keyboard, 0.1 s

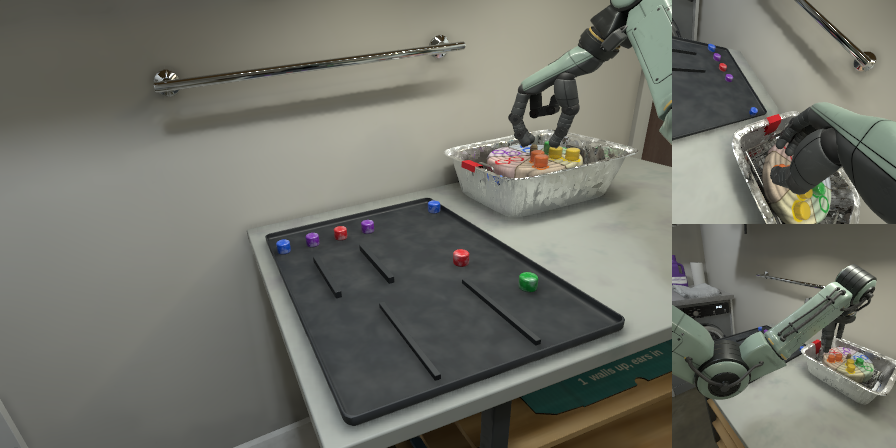R 370 231 815, 0 100 1, -74 -1 67, 30, tips 19 33 148, 31 81 150, 8 81 149, -13 49 75. Camera 386, -4 41 91, 99 10 0

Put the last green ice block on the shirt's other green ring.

> a9 f4 s21 z3
